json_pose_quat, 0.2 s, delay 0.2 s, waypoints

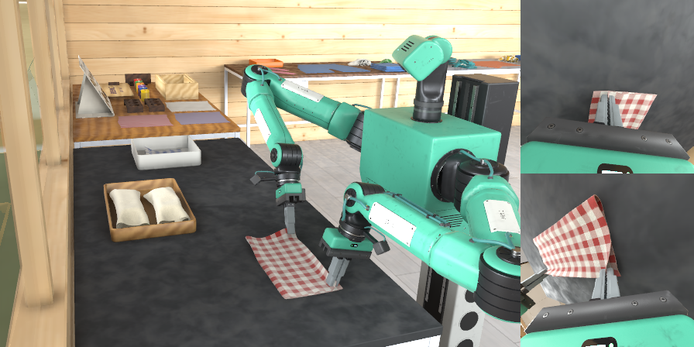R 394 -77 25, 11 50 -86, -10 -86 -51, 2. L 400 194 24, 25 -10 -96, 97 3 24, 2. Base. Camera 921 1135 649, -32 -89 -33, -94 33 2
{"right": {"position": [0.394, -0.077, 0.025], "rotation": [0.262, -0.962, 0.061, -0.041], "gripper": 0.002}, "left": {"position": [0.400, 0.194, 0.024], "rotation": [0.123, 0.693, 0.708, 0.053], "gripper": 0.002}, "base": [0.000, 0.000, 0.000]}

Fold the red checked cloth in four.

{"right": {"position": [0.398, -0.076, 0.025], "rotation": [0.263, -0.962, 0.060, -0.038], "gripper": 0.000}, "left": {"position": [0.399, 0.195, 0.023], "rotation": [0.122, 0.693, 0.708, 0.054], "gripper": 0.000}}
